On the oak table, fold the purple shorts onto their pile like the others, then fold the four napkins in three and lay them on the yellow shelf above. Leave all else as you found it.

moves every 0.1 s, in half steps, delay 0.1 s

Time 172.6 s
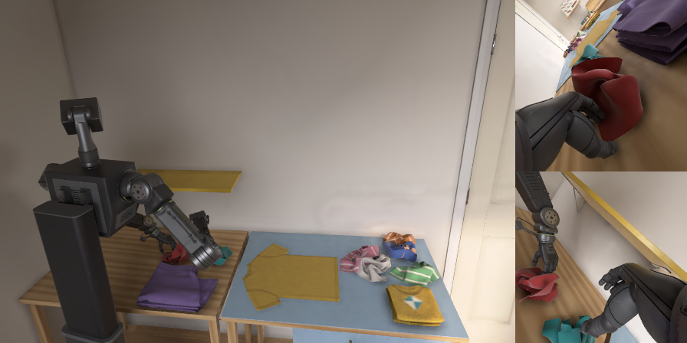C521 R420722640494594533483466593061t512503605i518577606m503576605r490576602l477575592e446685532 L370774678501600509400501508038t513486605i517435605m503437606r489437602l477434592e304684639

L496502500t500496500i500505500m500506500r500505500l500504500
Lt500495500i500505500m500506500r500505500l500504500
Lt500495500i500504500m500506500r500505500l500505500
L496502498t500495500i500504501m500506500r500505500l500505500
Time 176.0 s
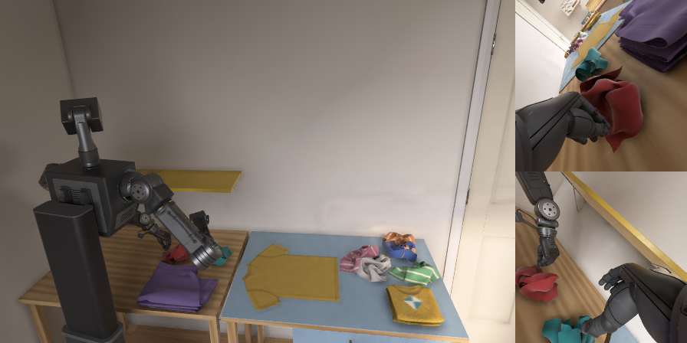C521 R420722641494594533483466593061t512503605i518577606m503576605r490576602l477575592e446685532 L368768677501600509400500508000t511461605i517458605m503461606r489461602l476460592e296681643

L481468488498490496500t502502500i501500500m500498499r500497500l501496500
L483474490498492496500
L487480491498494498500i500501500
L492488495500496498500t501494498i499504499m500501499
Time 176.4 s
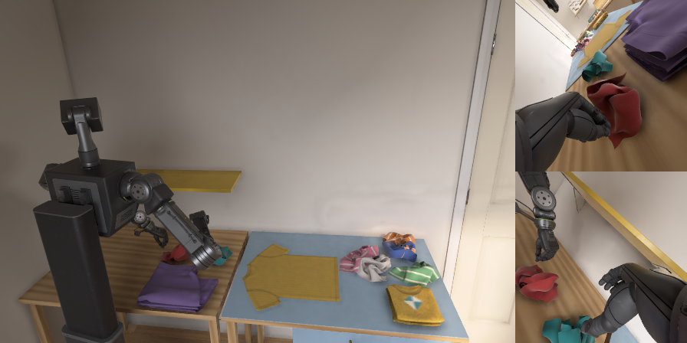C521 R420722641494594533483466593061t512503605i518577606m503576605r490576602l477575592e446685532 L365762675503600509400503501000t512464605i518457606m503459605r489459602l477457592e287678645

Lt501492497i499505498
Lt501494498i499504499
Lt502494498
Lt502493497i499505498
Lt502493498
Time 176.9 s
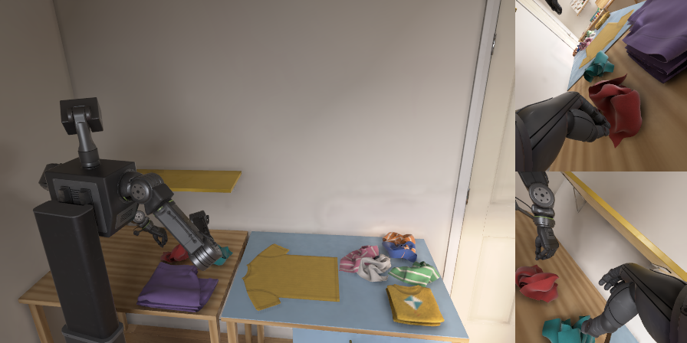C521 R420722641494594533483466593061t512503605i518577606m503576605r490576602l477575592e446685532 L364761675503600509400503500000t511463604i518457606m503459605r489458602l477456592e285677645

Lt502492497m500502499
Lt502490497i499506498
Lt502492497
Lt502494498i500505498
Lt502497499i500504499m501501500
Lt502498499i500502499
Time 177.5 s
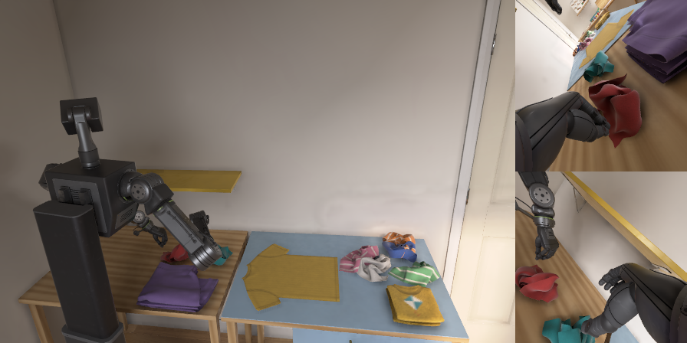C521 R420722641494594533483466593061t512503605i518577606m503576605r490576602l477575592e446685532 L364761675503600509400503500000t511463604i518458605m503459605r489458602l477456592e285677645

hold
Lt502495498m500501499
Lt502492498i500503499m500501499
Lt502491497m500501499
hold
Lt502495499i499501500
Li499502499
Lt502494498i499503499
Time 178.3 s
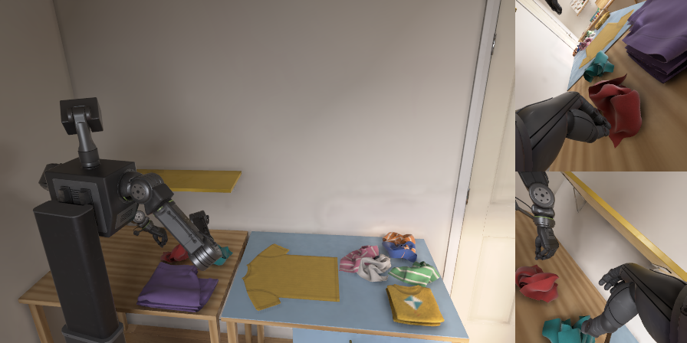C521 R420722641494594533483466593061t512503605i518577606m503576605r490576602l477575592e446685532 L364761675503600509400503500000t511463604i518458605m504458605r489458602l477456592e285677645

Lt502492497i499505498m500502499
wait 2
Lt502491497i500506498
hold
Lt502492497
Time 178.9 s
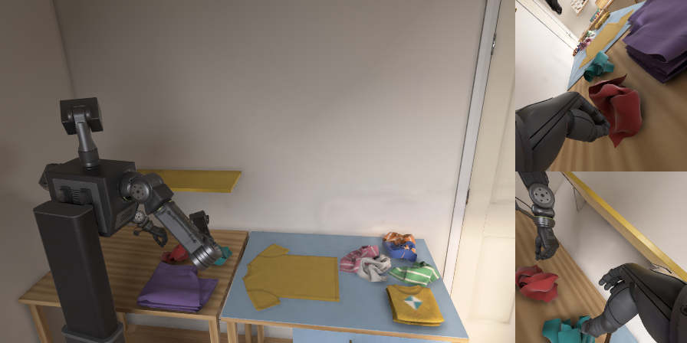C521 R420722641494594533483466593061t512503605i518577606m503576605r490576602l477575592e446685532 L364761675503600509400503500000t512462604i518457606m503458605r489458602l477456592e285677645

Lt502496498i499504498m500502499
Lt501496499i499504499
Lt502491497i499506498m500503499
Lt502489496i499507497m501503498
Lt502494498i499505498m501502499
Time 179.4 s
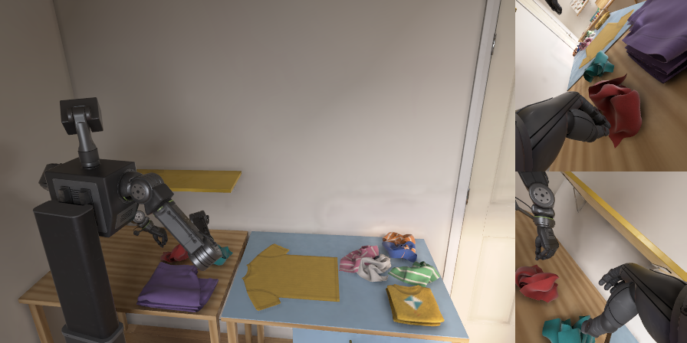C521 R420722641494594533483466593061t512503605i518577606m503576605r490576602l477575592e446685532 L364761675503600509400503500000t511462604i518457606m503458605r489458602l477456592e285677645

Lt502495498
Lt502492497i499507498
Lt502491497
Lt502490496m500503498
Lt502492498i500506498m500503499
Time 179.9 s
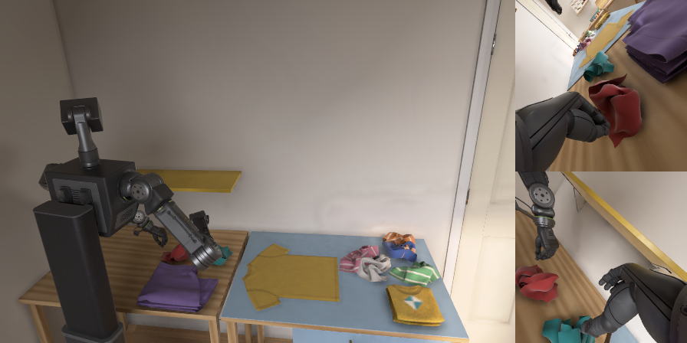C521 R420722641494594533483466593061t512503605i518577606m503576605r490576602l477575592e446685532 L364761675503600509400503500000t512462604i518457606m504458605r489458602l477456592e285677645

Lt502494498m500502499
Lt502495498i499505498
Lt501498499i499503499m500501499
Lt501497499
Lt502494498i500503499m500502499
Lt502493498i499504499
hold
Lt502494498
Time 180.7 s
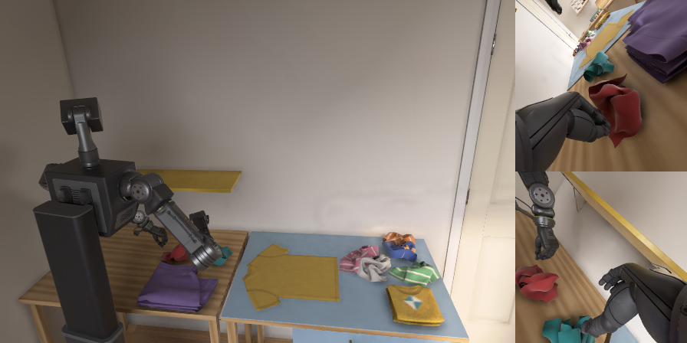C521 R420722641494594533483466593061t512503605i518577606m503576605r490576602l477575592e446685532 L364761675503600509400503500000t511463604i518457606m503458605r489458602l477456592e285677645

Lt502494498
Lt502493498i500505498
hold
Lt502492497i500506498
Li499506498
hold
Lt501496498i499504498m500502499
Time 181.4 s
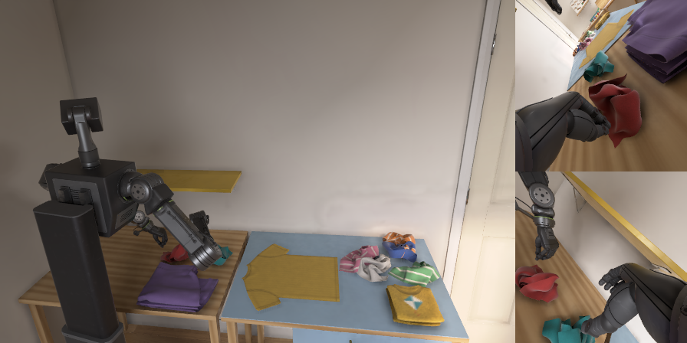C521 R420722641494594533483466593061t512503605i518577606m503576605r490576602l477575592e446685532 L364761675503600509400503500000t512462604i518457606m503458605r489458602l477456592e285677645

Li499504498
Lt502491497i499506498m500503499
Lt503486495i499509497m501504498
Lt503488496i499509497
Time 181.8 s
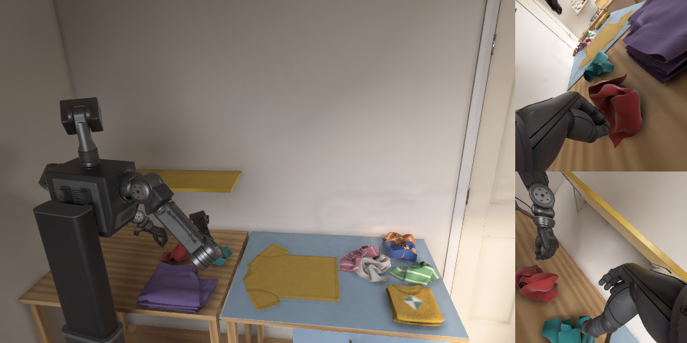C521 R420722641494594533483466593061t512503605i518577606m503576605r490576602l477575592e446685532 L364761675503600509400503500000t511461604i518456606m503458605r489458602l477456592e285677645

Lt502497499i499505498m501502499
Lt502498499i499503499m500501499
Lt502498499i500503499
Lt502495498i500503499
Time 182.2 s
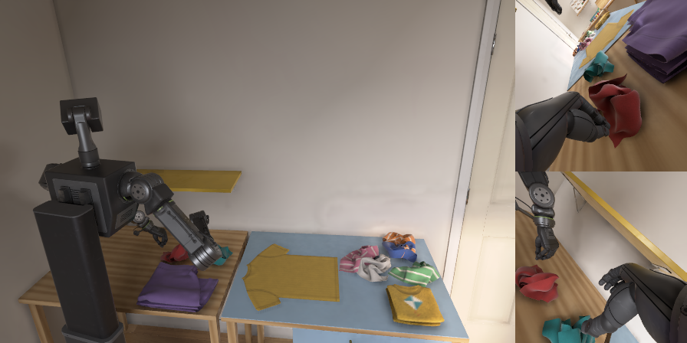C521 R420722641494594533483466593061t512503605i518577606m503576605r490576602l477575592e446685532 L364761675503600509400503500000t511463604i517458606m503458605r489458602l477456592e285677645

Lt502492497i500505498m500502499
Lt502491497m500503499
Lt502491497i499505498
Lt502494498i499503499m500502499
Lt502497499i499501499m500501499
Lt502495498i500503499m501502499
Lt503493498
Lt503491497i499504498
Lt502493498i499503499m500502499
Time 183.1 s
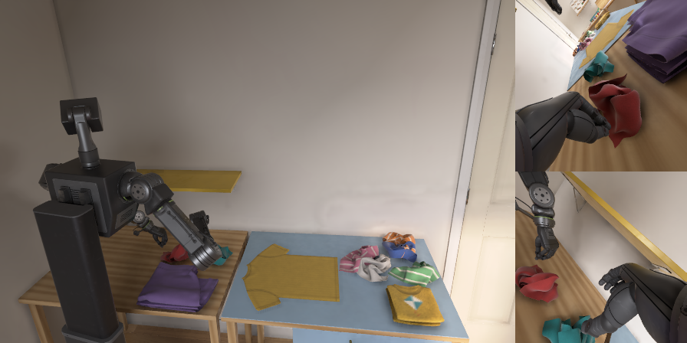C521 R420722641494594533483466593061t512503605i518577606m503576605r490576602l477575592e446685532 L364761675503600509400503500000t511462604i518459605m504458605r489458602l477456592e285677645

Lt502494498
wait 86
L488488497496496500500t502495498m500501499r500499500l499500500
L475476493492490499500t502505501i500493501m500492501r500490502l497491502
L457460490488482497500t501524502i501475502m499481501r499475502l498481502e445470509
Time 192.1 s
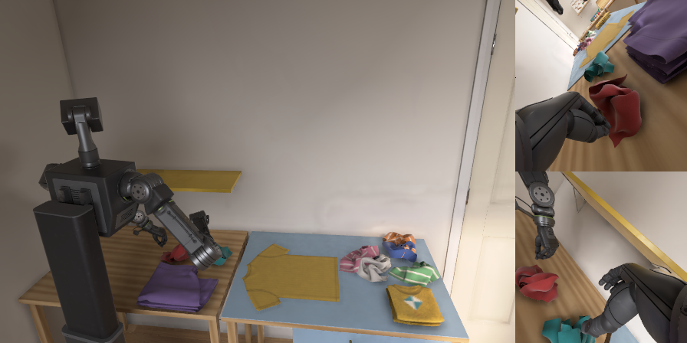C521 R420722641494594533483466593061t512503605i518577606m503576605r490576602l477575592e446685532 L364761675503600508400504499000t511462604i518458606m503458605r489458602l477456592e285677645

L445450489484476496500t502532501i501467501m499472501r499469500l501471499
L437442486482474496500t501528499i500475499m500474499r501477498l502477497
L437440486482474496500i499484497
L445448487484478496500t500507499m501493499r501495499l501494498
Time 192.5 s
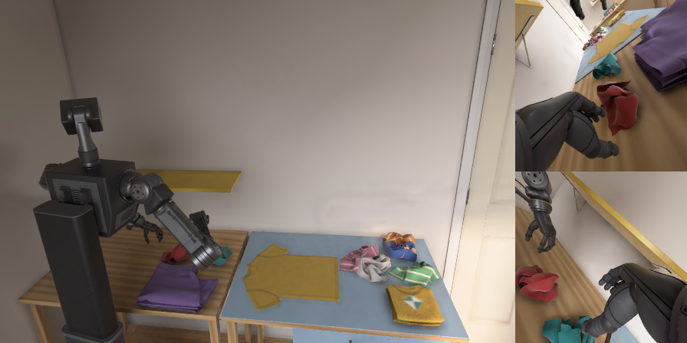C521 R420722641494594533483466593061t512503605i518577606m503576605r490576602l477575592e446685532 L356753673505600501401505486048t513491606i518430609m502431607r488428603l476428593e273671646

L459460488486482497500
L475476491
hold
hold
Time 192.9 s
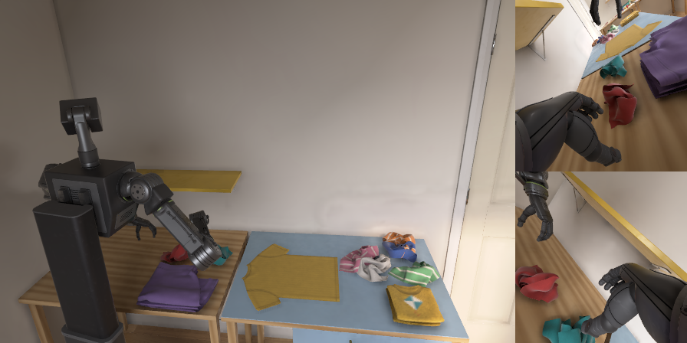C521 R420722641494594533483466593061t512503605i518577606m503576605r490576602l477575592e446685532 L348746671507600493403505475062t513498604i517423606m503424605r489423602l477422591e263666644

hold
hold
L504498496
L517494490496498496500
L534486481491496491500e509522489
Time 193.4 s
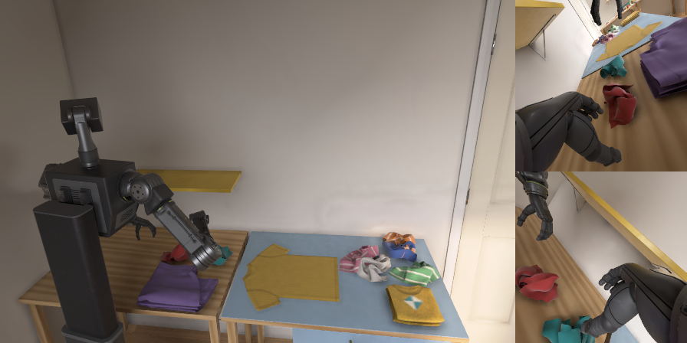C521 R420722641494594533483466593061t512503605i518577606m503576605r490576602l477575592e446685532 L347745671507599493403505474062t513498604i517423606m503424605r489423602l477422591e263666644

L553478471485494484500e512538479
L566468464482494478500e515550469
L572460459476490474500e516558461
L570450461473486469500e517566449
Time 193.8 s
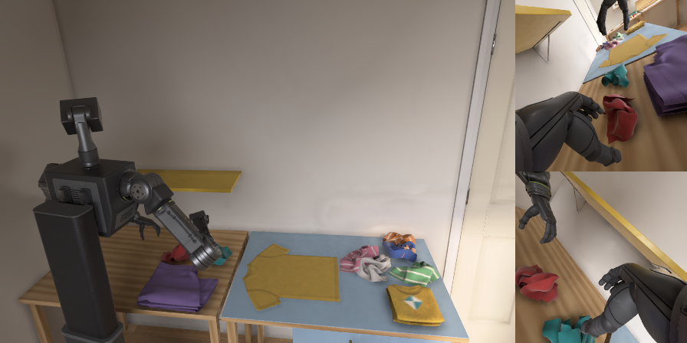C521 R420722641494594533483466593061t512503605i518577606m503576605r490576602l477575592e446685532 L356742667515598486405511471062t513498604i517423606m503424605r489423602l477422591e265671641

L562444466469482465500e516572435
L545440476466478462500e514576421
L519442488464472462500e511574407
L490448499463468464500e508570394
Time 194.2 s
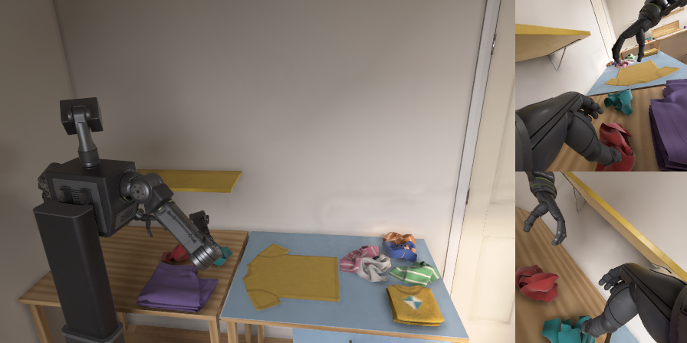C521 R420722641494594533483466593061t512503605i518577606m503576605r490576602l477575592e446685532 L367734661533590473410521461062t513498604i517423606m503424605r489423602l477422591e267683631

L457460508465464466500e503560384
L428474513467460471500e500552379
L402490514468460477500e498540377
L384502511472460481500e496528381
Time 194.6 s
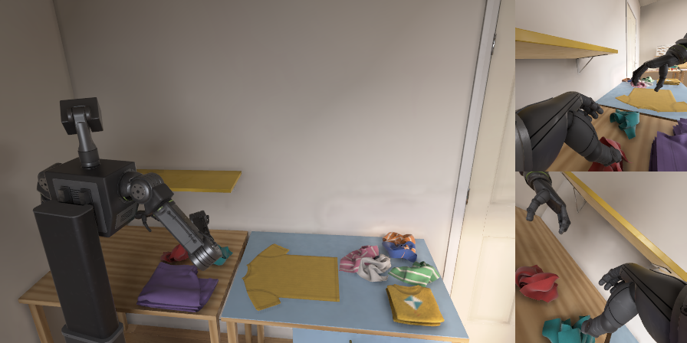C521 R420722641494594533483466593061t512503605i518577606m503576605r490576602l477575592e446685532 L364724662560571464428528436062t513498604i517423606m503424605r489423602l477422591e268694611

L377512502475462485500e495516389
L378516494479464490500e494508399
L389518489482470494500e496502415
L409516487486476499500e496498435
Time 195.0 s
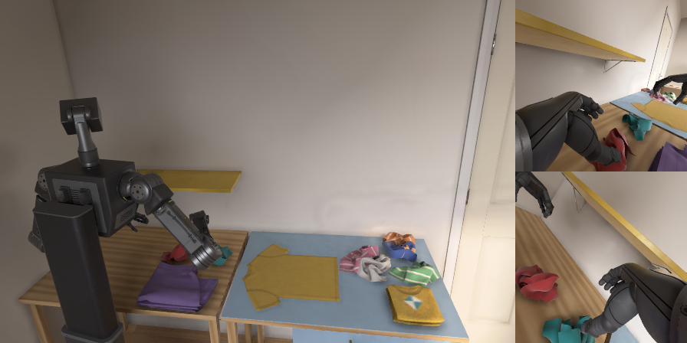C521 R420722641494594533483466593061t512503605i518577606m503576605r490576602l477575592e446685533 L346724663573560468446524419062t513498604i517423606m503424605r489423602l477422591e267698591

L437512488490484499500e498498456
L465506492e498498476
hold
hold
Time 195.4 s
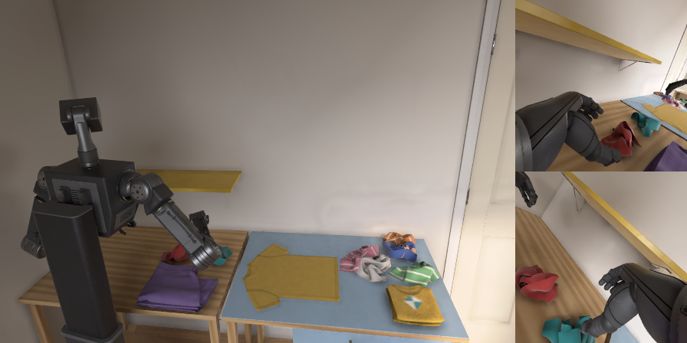C521 R420722641494594533483466593061t512503605i518577606m503576605r490576602l477575592e446685533 L331727661579556474459518411062t513498604i517423606m503424605r489423602l477422591e267697582

hold
R494500499500506502500t500503500i500498500m500497500r500498500l500498500
R488500503498512504500t500505500i500496500m500495500r500496500l500497500
R481502506495520506500m500495500r500496500
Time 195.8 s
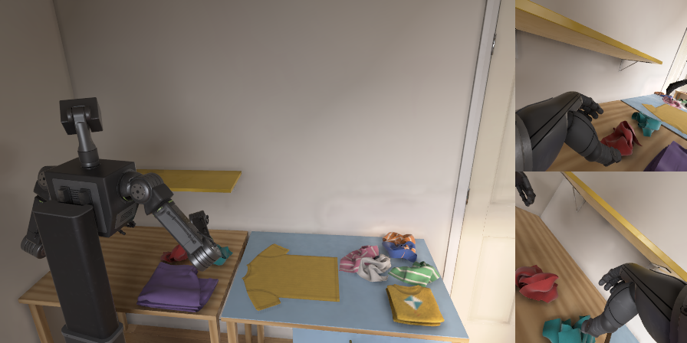C521 R420722641494594533485467593058t513504605i518575606m503575605r490575602l478572592e445685533 L330727662579556474459517411062t513498604i517423606m503424605r489423602l477422591e267697582

R477502508495526508500t500504500i500496500m500496500r500496500l499501499
R473506509495532510500t500501500i499500500m500499500l499502499
R471510511495534510500t500506500i500498500m500498500l499503499
R471512511493534509500t500501500i500501500m500499500l499503498
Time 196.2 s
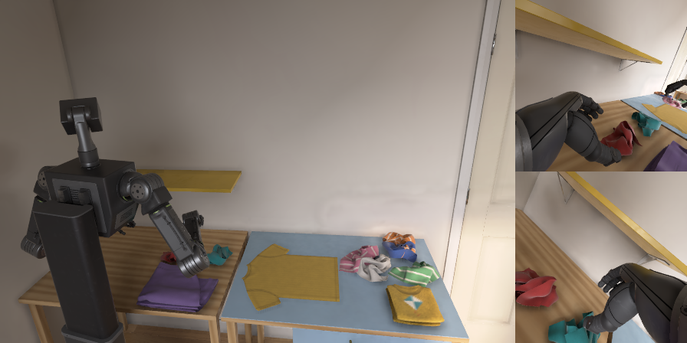C521 R416723642494595531502469595051t513508605i518572606m503571605r490571602l478569593e435693533 L330727662579556474458517411062t513498604i517423606m503424605r489423602l477422591e267697582

R471516511493532509500t500505500i500497500m500498500l499503498
R469518511493532511500t500498500i500498500m500500499
R469520511495532512500m500501500
R469522511495534510500m500501500e421522522
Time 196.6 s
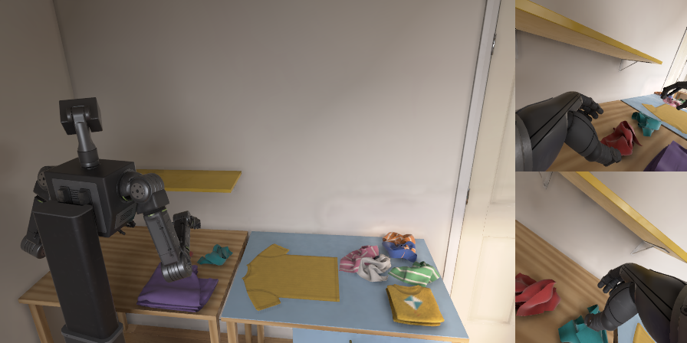C521 R411726645494596528523474594046t513511605i518570606m503569605r490571602l478569593e419700536 L330727662579556474458517411062t513498604i517423606m503424605r489423602l477422591e267697582

R469524511493534509500e439516524
R469524511493532509500e453510526
R469526513493532509500e459508528
R469526513495532510500e463506528
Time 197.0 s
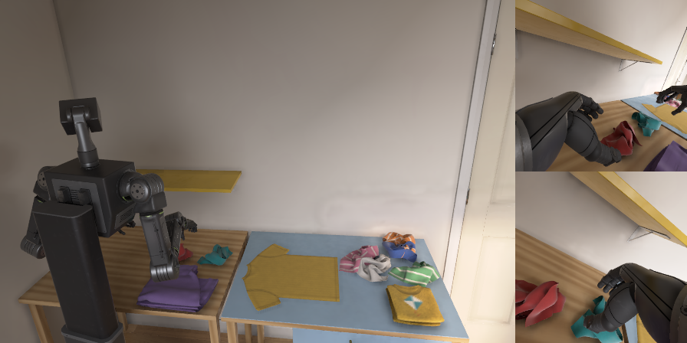C521 R405730647493596525543480588048t513509605i518570606m503570605r490571602l478569593e407703540 L330727662579556474459517411062t513498604i517423606m503424605r489423602l477422591e267697582

R469528513495532510500e467506529
R469530511497532512500e471504527
R469532511497532514500e475504528
R467536511499532514500e477502526
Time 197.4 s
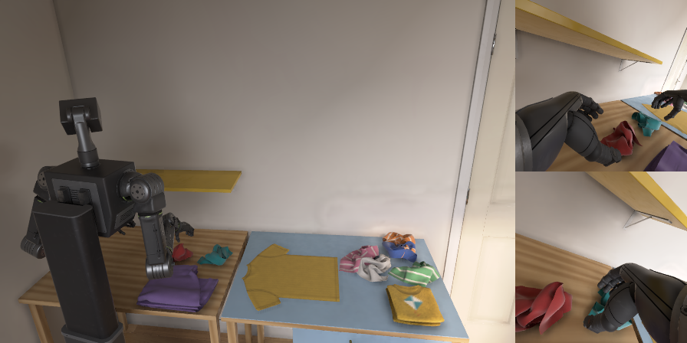C521 R400735649492597524559485580048t513509605i518570606m503570605r490571602l478569593e400704545 L330727662579556474459517411062t513498604i517423606m503424605r489423602l477422591e267697582

R467542511501532514500e479502526
R467548511503532514500e481500526
R467552511503530514500e485500529
R467556511502530516500e493500533
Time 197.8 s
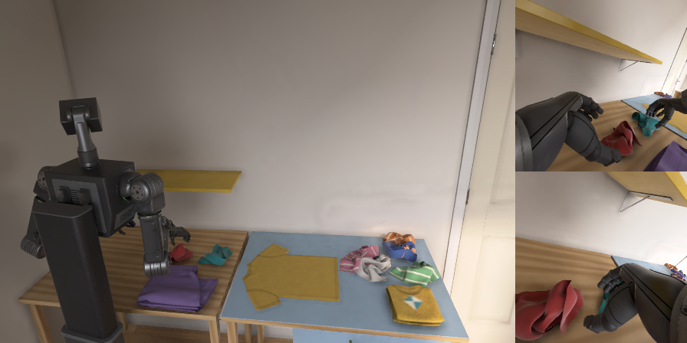C521 R393744652488596526576492564048t513509605i518570606m503570605r490571602l478569593e396705550 L330727662579556474459517411062t513498604i517423606m503424605r489423602l477422591e267697582

R467556513500530516500e488498537
R473550509501526512500e493498533
R479538506501520510500e499498528
R488522503e504500519
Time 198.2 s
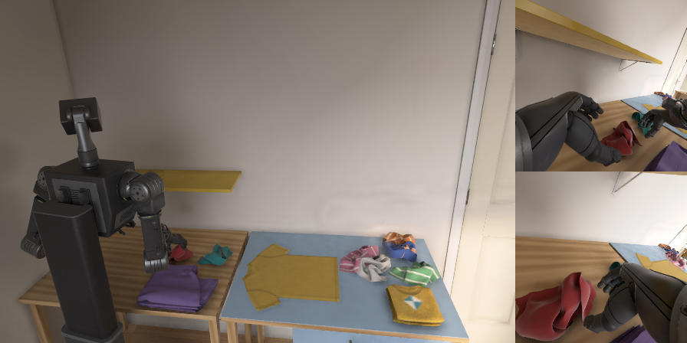C521 R387753654485594529586498550048t513509605i518570606m503570605r490571602l478569593e394704556 L330727662579556474459517411062t513498604i517423606m503424605r489423602l477422591e267697582

L500498496
hold
hold
hold
hold
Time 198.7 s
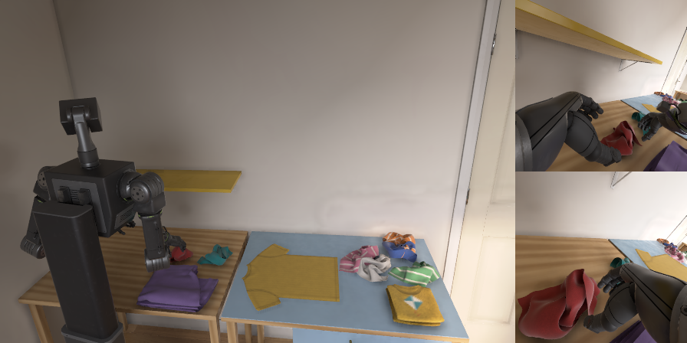C521 R386755655484594530588500548048t513509605i518570606m503570605r490571602l478569593e395704558 L330727662579556474459517411062t513498604i517423606m503424605r489423602l477422591e267697582

hold
hold
R502498496
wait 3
R500516498500502500500
R500532500
R500542500e510498517
R500544500e520498520
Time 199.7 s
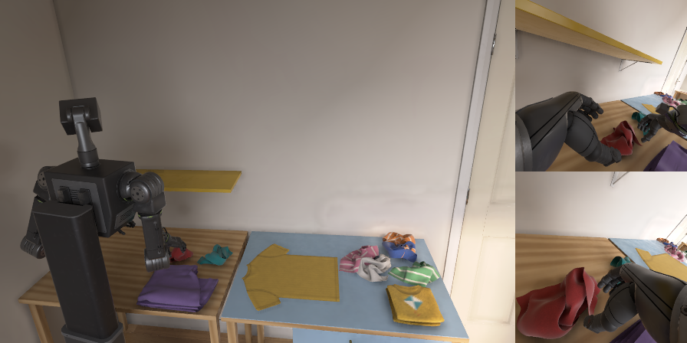C521 R386758655484594530588500547048t513509605i518570606m503570605r490571602l478569593e395704558 L330727662579556474459517411062t513498604i517423606m503424605r489423602l477422591e267697582

R500546498e518498520
R500544498
R500530498
hold
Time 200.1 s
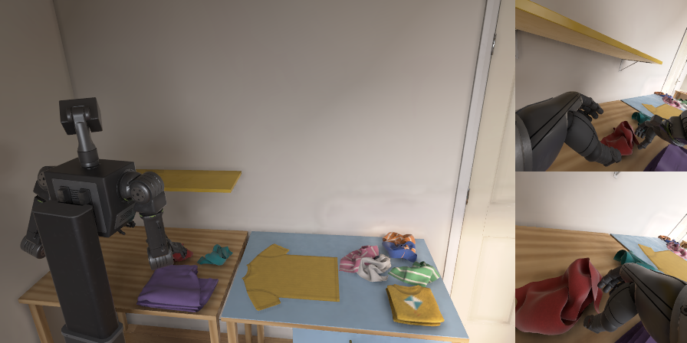C521 R386766655484594530588500547048t513509605i518570606m503570605r490571602l478569593e397704562 L330727662579556474459517411062t513498604i517423606m503424605r489423602l477422591e267697582

hold
hold
Rt500503500i500498500m500497500r500497500l499504498
Rt500505500i500496500m500495500r500495500l499502498
Rt500505500i500496500m500495500r500495500
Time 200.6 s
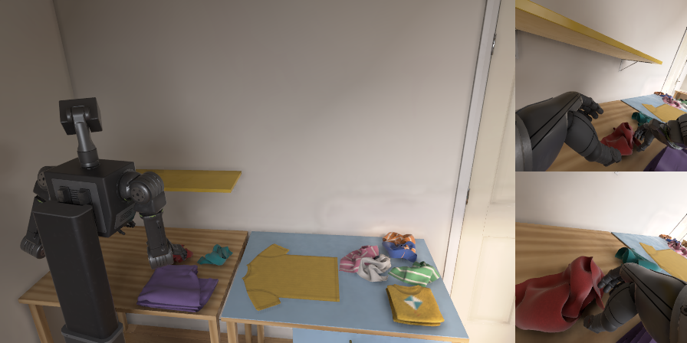C521 R386768655484594530588500547047t513509605i518569606m503569605r490570602l478569593e397704562 L330727662579556474459517411062t513498604i517423606m503424605r489423602l477422591e267697582

Rt500504500i500495500m500495500r500495500l500500499
Rt500504500i500495500m500495500r500495500l500497500
Rt500504500i500494500m500495500r500495500l500495500
Rt500504500i500494500m500495500r500494500
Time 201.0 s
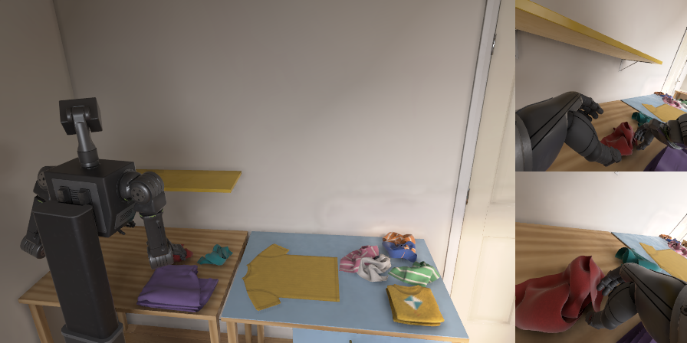C521 R386768655484594530588500547036t513515605i518563606m503563605r490563602l477570592e397704562 L330727662579556474459517411062t513498604i517423606m503424605r489423602l477422591e267697582

Rt500504500i500494500m500495500r500494500l500496500
Rt500504500i500494500m500495500r500494500l500495500
Rt500505500i500494500m500495500r500494500l500495500
Rt500505500i500494500m500495500r500494500l500496500
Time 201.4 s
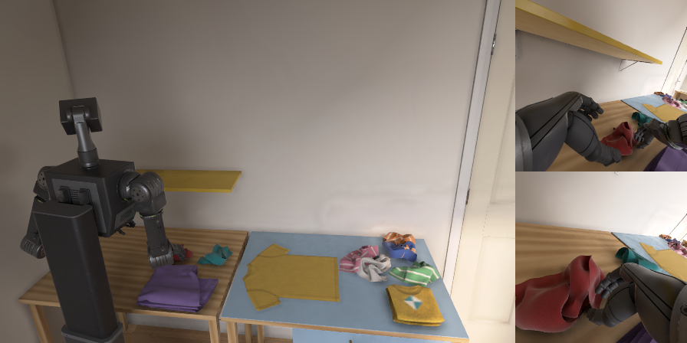C521 R386768655484594530588500547025t513519605i518557606m503557605r490557602l477564592e397704562 L330727662579556474459517411062t513498604i517423606m503424605r489423602l477422591e267697582

Rt500505500i500493500m500495500r500494500l500495500
Rt500505500i500493500m500495500r500494500l500495500
Rt500505500i500493500m500495500r500494500l500495500
Rt500505500i500493499m500495500r500494500l500495500
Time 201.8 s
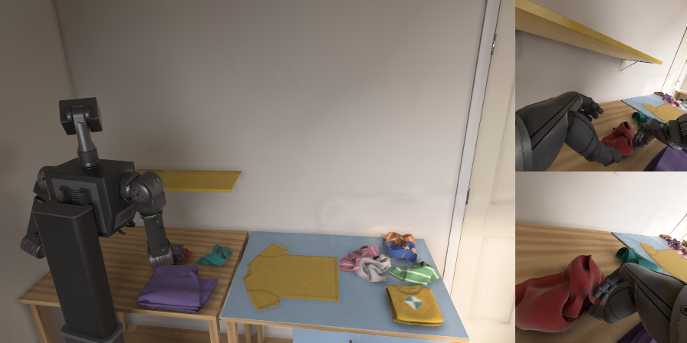C521 R386768655484594530588500547011t513525605i518548606m503550605r490548603l477557592e397704562 L330727662579556474459517411062t513498604i517423606m503424605r489423602l477422591e267697582

Rt500505500i500492498m500495500r500494499l500495500
Rt500506500m500495500r500494499l500494500
Rt500506500m500495500r500495500l500494500
Rt500507500m500495500l500494500
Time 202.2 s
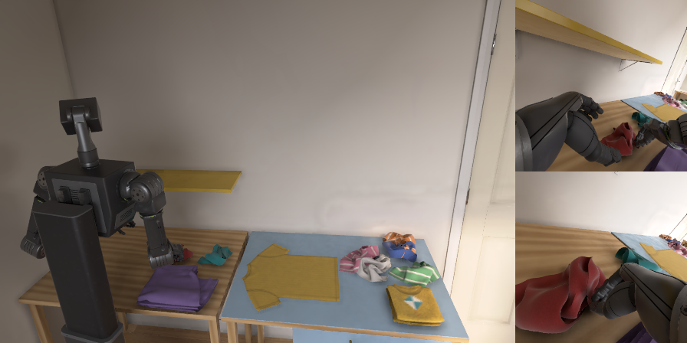C521 R386768655484594530588500547000t513530605i518541605m503545605r490542602l477552592e397704562 L330727662579556474459517411062t513498604i517423606m503424605r489423602l477422591e267697582

Rt500509499m500495500l500494500
Rt500509498i499497499m500499499l501493500
Rt501512496i499494497m500498498
Rt502518493i499491496m501495497
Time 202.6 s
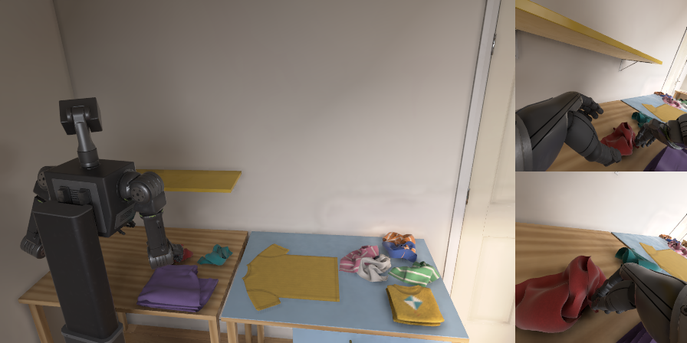C521 R386768655484594530588500547000t512534606i518541605m503540606r490538602l476543592e397704562 L330727662579556474459517411062t513498604i517423606m503424605r489423602l477422591e267697582

Rt503520493i498489496m501494498
hold
hold
R500488498i497491496m500494497
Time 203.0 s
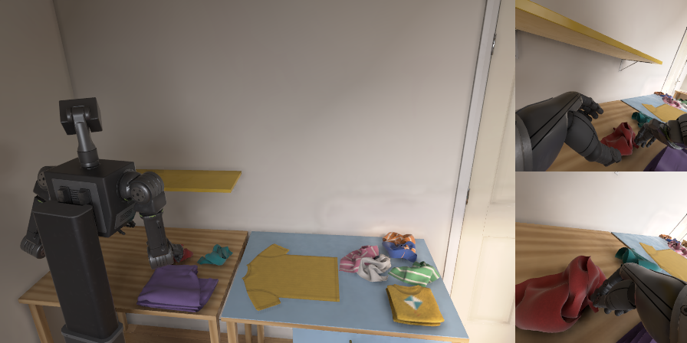C521 R386768655484594530588500547000t512538605i520539605m504540606r490538602l477540592e397704562 L330727662579556474459517411062t513498604i517423606m503424605r489423602l477422591e267697582

R500474498
R500456498500498498500
R500444498500496496500
R498436496501490490500
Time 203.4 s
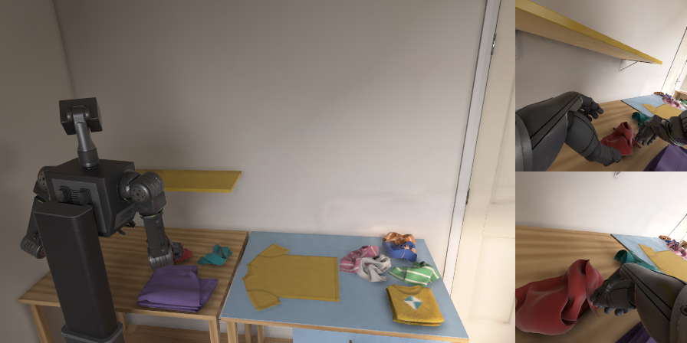C521 R386764655484594530588500547000t512539605i521539604m504540606r490538602l477540592e397704561 L330727662579556474458517411062t513498604i517423606m503424605r489423602l477422591e267697582

R496434496504486482500
R496432496504482478500
R496434496502482478500t500498500i497503501m500502499r500504500l500504500e521500494
R496444496502484480500
